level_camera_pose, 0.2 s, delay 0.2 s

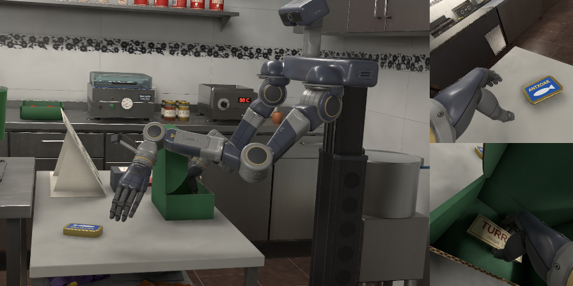R -83 525 1962, 0 100 0, -96 0 -28, 50, tips 14 14 124, 21 78 125, 5 79 125, -12 79 122, -27 82 109. L -241 464 1637, -25 97 3, 12 0 99, 84, tips 15 3 124, 21 -96 126, 4 -96 125, -13 -97 121, -28 -97 106. Base. Camera 544, 1 16 99, 100 -5 0
R479631740500600500404500472050t500500500i500500500m500500500r500500500l500500500 L440616659475597503512500599084t500500500i500500500m500500500r500500500l500500500 B500500500

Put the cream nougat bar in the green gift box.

R480631740500600500404500472047t500499500i500501500m500501500r500501500 Li500501500
